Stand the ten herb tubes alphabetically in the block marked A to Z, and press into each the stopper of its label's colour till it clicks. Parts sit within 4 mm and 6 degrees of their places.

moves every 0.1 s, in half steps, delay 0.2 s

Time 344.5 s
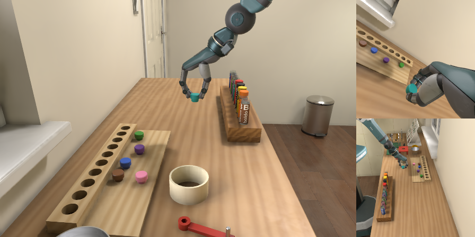C523 R516559444499600500411500545021t515528624i523565625m506564625e598443407

R559486603502524500500
R562486602502524500500
R564488600500524498500
R567490599500524498500t500515496m500491496
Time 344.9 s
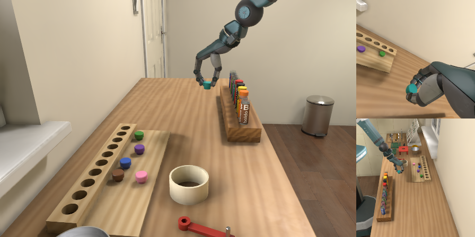C523 R526556462500600500419500559021t515528624i523565625m506564625e604442412

R572494594500524500500
R577498591502524500500
R578502585502522499500
R573510571500520498500
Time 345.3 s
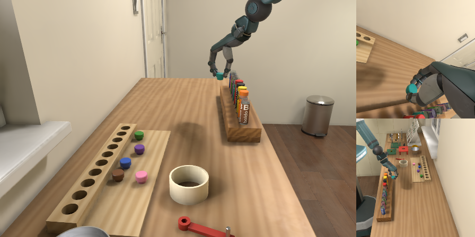C523 R539555481500600499431500572021t515528624i523565625m506563625e608443418

R563518554500516500500
R545522536502510500500
R526522519502506500500t500512497i500495499m500492497
R513514507t500511497m500493497
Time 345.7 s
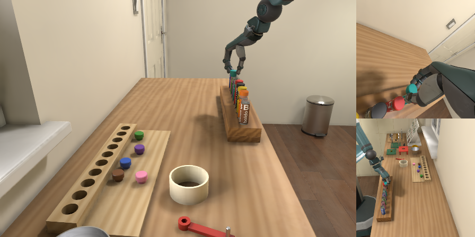C523 R553557495500600500441500581021t515528624i523565625m506563625e611444423

R505504503t500510497i500496499
hold
hold
R500506502
